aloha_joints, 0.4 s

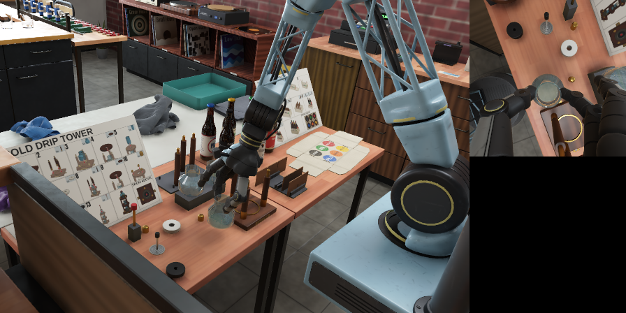R joints -8 28 -13 133 65 27 -44, 554 63 123, 12 31 -94, 94 -35 0, 40, tips 0 -32 175, 30 94 176, 0 31 178, -30 106 171. Torso joints 505. Base. Camera -95 791 772, 58 -67 -46, -72 -69 10
[-0.144, 0.497, -0.222, 2.327, 1.141, 0.477, -0.760, 0.26, 0.000, -0.032, 0.175, 0.030, 0.094, 0.176, 0.000, 0.031, 0.178, -0.030, 0.106, 0.171, 0.505, 0.000, 0.000, 0.000]

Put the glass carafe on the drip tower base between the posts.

[-0.273, 0.328, -0.374, 2.307, 0.865, 0.603, -0.461, 0.17, 0.000, -0.014, 0.170, 0.030, 0.094, 0.176, 0.000, 0.001, 0.167, -0.030, 0.108, 0.170, 0.504, 0.000, 0.000, 0.000]
